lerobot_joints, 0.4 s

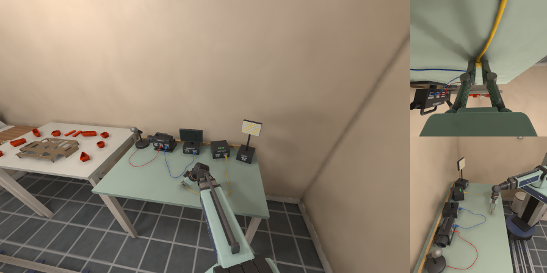R joints 16 79 34 12 34 -62 -68, 629 -52 21, 45 38 -81, -65 76 0, 12. Torso joints 611. Base. Camera 31 126 819, 71 -41 -57, -50 -86 0
{"j1.pos": 16.1, "j2.pos": 79.1, "j3.pos": 33.7, "j4.pos": 12.1, "j5.pos": 33.7, "j6.pos": -61.8, "j7.pos": -68.3, "grip.pos": 12, "t1.pos": 611.2, "forward.pos": 0.0, "left.pos": 0.0, "turn_left.pos": 0.0}

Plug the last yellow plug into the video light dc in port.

{"j1.pos": 17.1, "j2.pos": 80.6, "j3.pos": 33.9, "j4.pos": 12.4, "j5.pos": 33.5, "j6.pos": -63.5, "j7.pos": -68.0, "grip.pos": 0, "t1.pos": 611.2, "forward.pos": 0.0, "left.pos": 0.0, "turn_left.pos": 0.0}
